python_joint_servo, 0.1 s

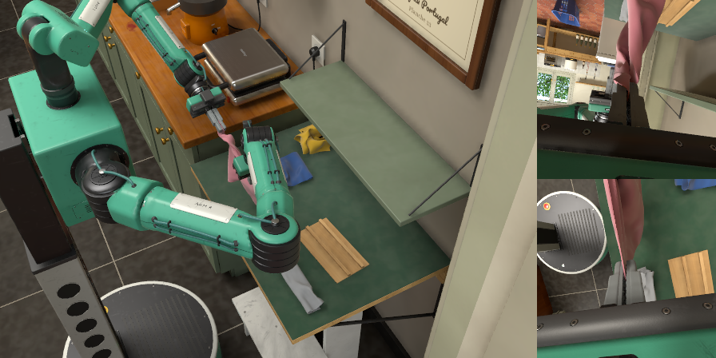R joints 93 53 -101 126 92 -65 -19, 455 -150 270, -1 31 -95, 100 0 -1, 2. L joints 108 50 -136 125 29 14 -134, 456 68 293, 8 -91 -40, 100 10 -2, 2. Torso joints 755. Base. Camera 25 -1251 1504, 28 63 -72, 89 -45 -5
right.servo_j([1.617, 0.928, -1.763, 2.200, 1.603, -1.131, -0.323])
right.gripper.move(0.002)
left.servo_j([1.878, 0.878, -2.376, 2.189, 0.509, 0.236, -2.335])
left.gripper.move(0.002)
torso.move(0.755)
base.move(0.000, 0.000, 0.000)

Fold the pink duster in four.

right.servo_j([1.628, 0.881, -1.773, 2.204, 1.565, -1.214, -0.268])
right.gripper.move(0.000)
left.servo_j([1.836, 0.865, -2.391, 2.152, 0.474, 0.301, -2.363])
left.gripper.move(0.000)
torso.move(0.765)
